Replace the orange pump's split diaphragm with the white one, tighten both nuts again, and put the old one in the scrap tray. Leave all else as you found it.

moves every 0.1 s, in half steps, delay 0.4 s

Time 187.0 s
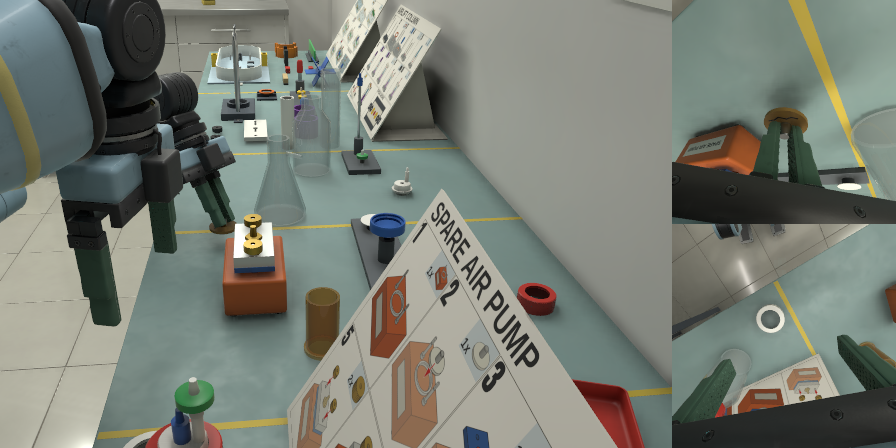C527 R458575366500600500514500599110e427536297 L457615473539588474555500584010e364586508

R498478500e510504502 L500478502500500498500e504506498
R500464500e508494504 L500464500e508500496
R500452500500500498500e506484506 L500452500e512492496
R498444500e502474510 L500442502e516484498
R498450500e498472508 L500450500e512480498
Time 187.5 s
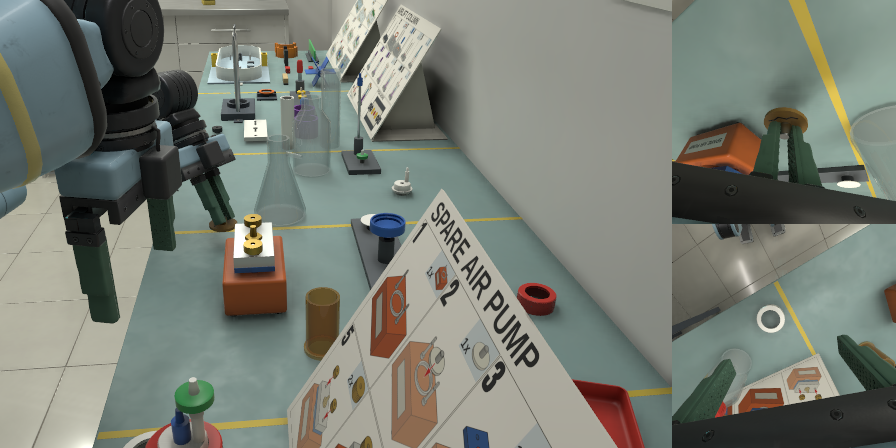C527 R458574366500600500514500599110e427537297 L457613473539588474555500584010e365587508

R500458500e498472508 L500460500e508478498
R500462500e498472506 L500462500e504476498
R500462500e498470506 L500460500e504474498
R500462500e496468506 L500460500e504474496
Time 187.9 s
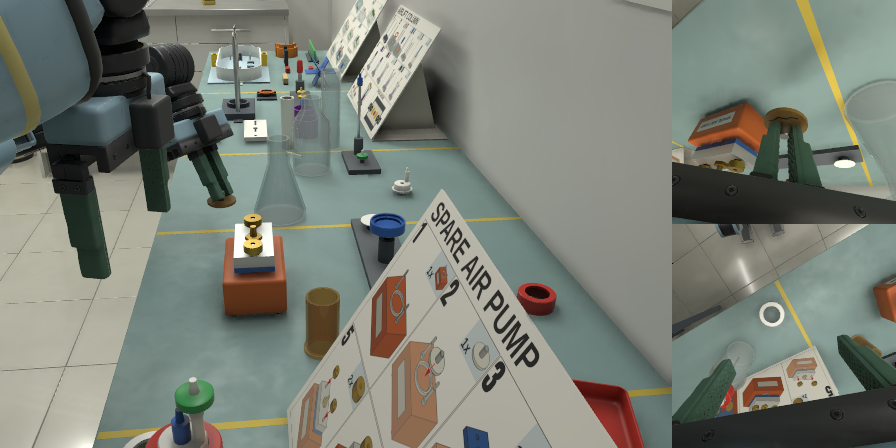C527 R457563366501600500514500599110e428533298 L457602473540588474555500584010e367585507

R500460500e496466506 L500460500e506474496
R502470500e496472504 L500470502e502476496
R502486500500500502500e500486502 L500484502e502488494
R502500500e502502502 L500498500e502502494
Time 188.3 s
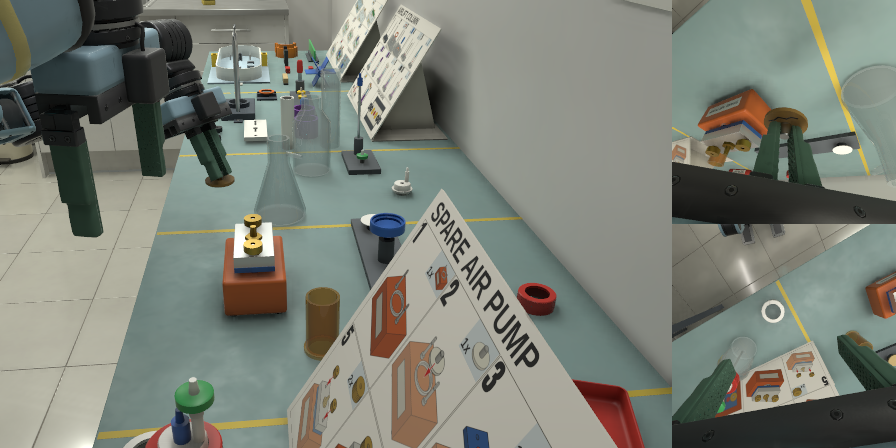C527 R457554366501600500514500599110e428527299 L457594473540588474555500584010e369580507

R502504500 L500502500e500504498
Le500504500
hold
hold
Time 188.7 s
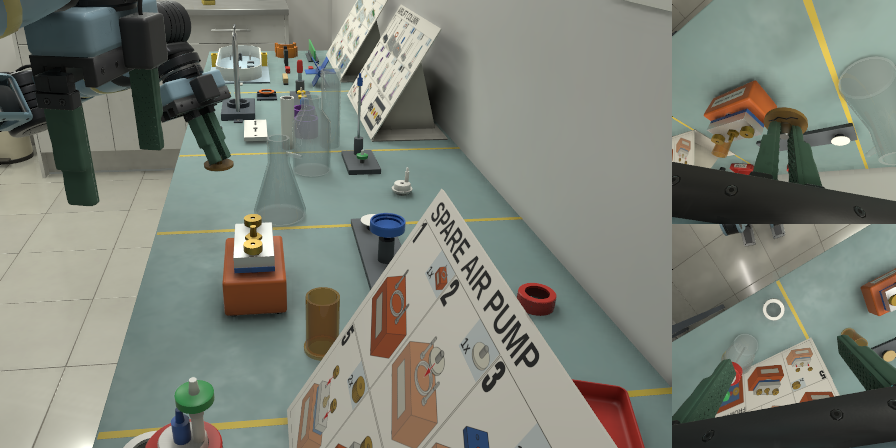C527 R458549366500600500514500599110e427521300 L457588473540588474555500584010e370575506

B501501496
B505506483
B510512465
B514517451
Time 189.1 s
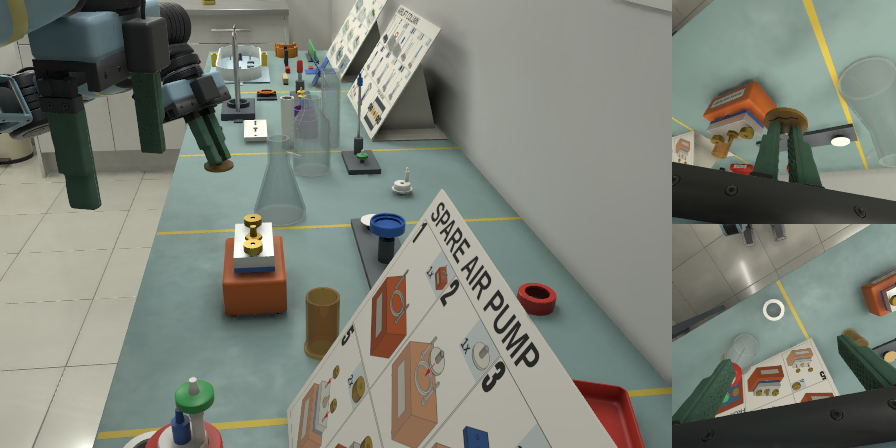C527 R458549366500600500514500599110e427522300 L457589473540588474555500584010e370576506

L504504502500500502500 B516519446
B514517452
B509512466
B504505485
